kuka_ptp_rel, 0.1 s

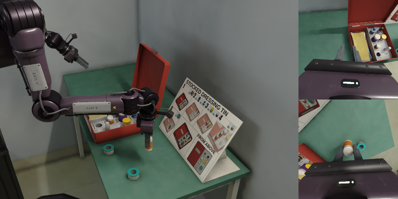R joints 0 0 29 91 -18 -90 33, 411 -390 139, 0 -1 -100, -70 -71 0, 29. L joints -19 42 -1 118 -39 -30 45, 464 219 263, 62 -34 -71, -48 -87 0, 24. Torso joints 944. Base. Camera -151 -1089 868, 54 67 -51, 78 -63 0

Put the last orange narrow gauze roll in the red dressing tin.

R: PTP_REL {A1 -1.38, A2 -0.46, A3 -2.17, A4 1.44, A5 0.25, A6 0.07, A7 0.85}
R: GRIP(0.1)
